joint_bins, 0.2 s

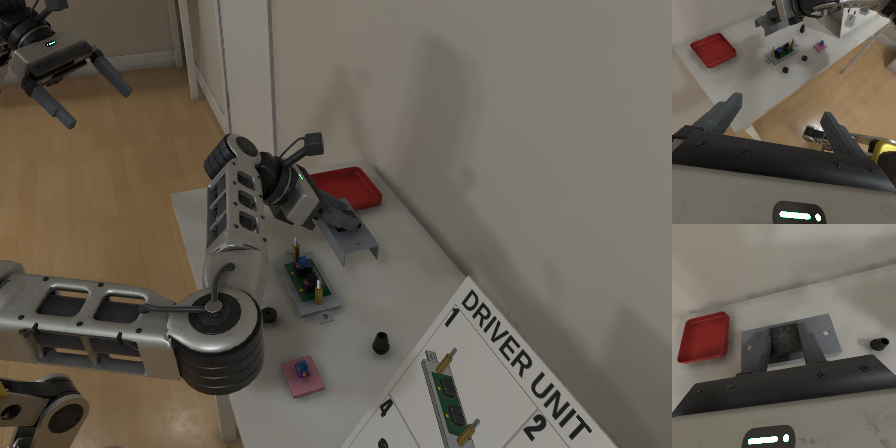R joints 86 56 -81 110 -141 84 77, 568 -302 927, 73 -31 -61, -39 -92 1, 39. L joints 73 43 -33 125 -82 84 6, 370 65 1049, 27 -73 -63, -95 -31 -5, 110. Torso joints 275. Camera 35 -808 1450, 57 56 -59, 71 -70 2

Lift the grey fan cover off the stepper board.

119 119 124 96 121 103 121 1 127 129 128 129 127 127 128 255 130
